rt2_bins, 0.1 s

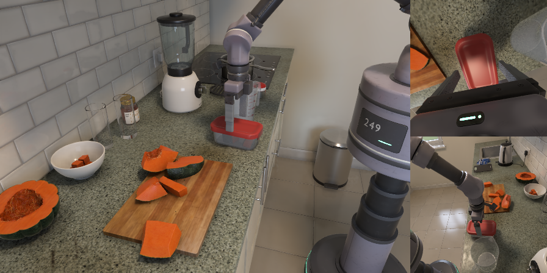R 475 -285 86, 1 2 -100, -80 -59 -2, 109. Camera 961 468 547, -38 -78 -50, -89 45 -3

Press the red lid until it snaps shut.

0 129 128 128 127 129 128 3
